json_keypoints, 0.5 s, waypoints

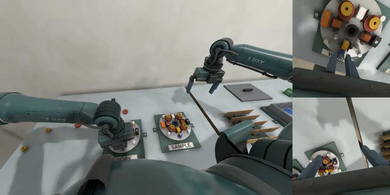R 380 -432 976, 1 1 -100, -36 -93 -1, 110. L 296 9 874, 0 0 -100, -6 -100 0, 22. Base. Camera 107 -29 1296, 69 -26 -68, -35 -94 0
{"right": {"points": [378.8, -432.8, 1096.5, 403.2, -371.0, 977.3, 356.1, -492.2, 975.7]}, "left": {"points": [296.1, 8.7, 994.4, 295.0, -11.8, 874.3, 297.6, 30.2, 874.4]}, "base": [0.0, 0.0, 0.000]}

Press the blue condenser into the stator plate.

{"right": {"points": [378.5, -433.0, 1096.3, 402.9, -371.1, 977.2, 355.8, -492.3, 975.6]}, "left": {"points": [296.5, 8.9, 1000.4, 295.9, -0.7, 880.4, 297.2, 19.4, 880.5]}, "base": [0.1, 0.1, 0.000]}
